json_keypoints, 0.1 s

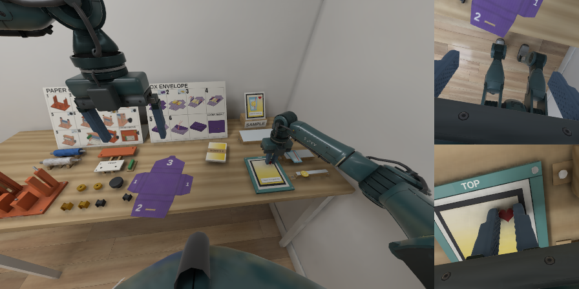R 534 -298 25, 2 1 -100, 0 -100 -1, 18. L 391 142 314, 0 0 -100, 0 -100 0, 110. Base. Camera 113 -9 501, 76 -9 -64, -11 -99 0
{"right": {"points": [531.8, -299.2, 145.1, 533.8, -278.7, 25.4, 533.7, -316.7, 24.9]}, "left": {"points": [391.3, 142.5, 433.5, 391.3, 77.5, 313.5, 391.3, 207.5, 313.5]}, "base": [0.0, 0.0, 0.000]}

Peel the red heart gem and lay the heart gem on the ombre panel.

{"right": {"points": [531.9, -299.4, 143.1, 533.8, -259.2, 23.7, 533.8, -336.2, 22.6]}, "left": {"points": [391.5, 142.4, 433.4, 391.5, 77.4, 313.4, 391.5, 207.4, 313.4]}, "base": [-0.1, -0.2, 0.000]}
